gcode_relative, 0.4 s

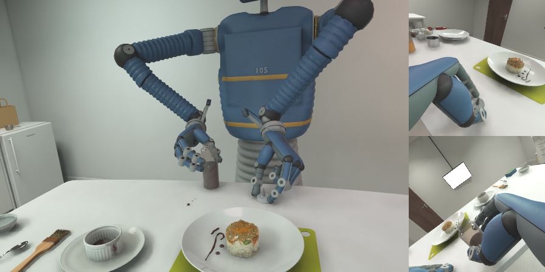R 605 -138 101, 52 74 -43, 82 -57 0, 51, tips 26 36 198, 42 113 200, 11 113 199, -18 68 91. L 674 72 24, 47 -35 -81, -58 -81 1, 21, tips 29 -41 198, 28 -105 200, 11 -71 102, -18 -69 90. Camera 1528 185 447, -91 -33 -25, -32 95 -7

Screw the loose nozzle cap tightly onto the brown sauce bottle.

T1 G91 G1 X0.3 Y0.2 Z-0.2 A0.0 B0.0 C0.0 S35.6
T2 G91 G1 X0.2 Y0.2 Z18.9 A0.0 B0.0 C0.0 S6.2
